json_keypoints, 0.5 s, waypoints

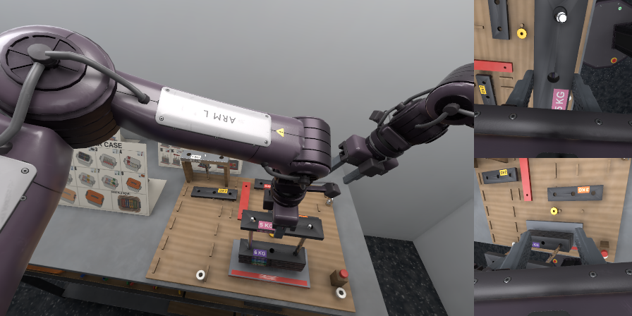R 468 -295 355, 21 32 -92, -15 -92 -36, 58. L 382 -131 287, 1 -1 -100, -98 21 -1, 50. Base. Camera 137 -10 761, 71 -5 -70, -7 -100 0
{"right": {"points": [443.3, -333.8, 465.7, 474.1, -259.0, 368.8, 462.2, -330.8, 341.0]}, "left": {"points": [381.1, -129.9, 407.1, 348.2, -123.2, 286.7, 416.5, -138.2, 287.5]}, "base": [0.0, 0.0, 0.000]}

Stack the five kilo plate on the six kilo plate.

{"right": {"points": [443.8, -334.0, 465.5, 474.6, -259.2, 368.7, 462.7, -331.0, 340.8]}, "left": {"points": [379.6, -127.0, 411.4, 351.5, -121.6, 291.1, 409.9, -134.5, 291.7]}}
